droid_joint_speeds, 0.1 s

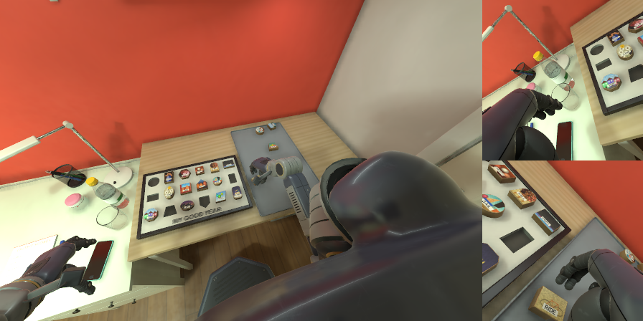R joints -45 -17 63 113 25 -67 -14, 398 -307 47, 3 0 -100, 100 1 3, 47, tips 15 16 125, 24 77 125, 6 78 125, -10 40 66, -21 39 60. L joints 106 62 -99 141 46 -75 33, 330 272 186, 0 0 -100, -100 0 0, 96, tips 15 12 123, 21 -106 124, 4 -106 125, -13 -107 122, -28 -104 102. Torso joints 639. Base. Head -31 52. Camera 96 -38 673, 53 -31 -79, -51 -86 0

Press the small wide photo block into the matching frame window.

[0.02, -0.02, -0.06, -0.07, 0.00, 0.09, 0.00, 0.57, 0.000, 0.039, 0.000, -0.001, -0.045, 0.001, 0.000, -0.044, -0.003, 0.000, 0.000, 0.000, 0.000, 0.000, 0.000, 0.00, 0.00, 0.00, 0.00, 0.00, 0.00, 0.00, 0.00, 0.000, 0.000, 0.000, 0.000, 0.000, 0.000, 0.000, 0.000, 0.000, 0.000, 0.000, 0.000, 0.000, 0.000, 0.000, 0.000, 0.000, 0.000, 0.00, 0.00, 0.00]
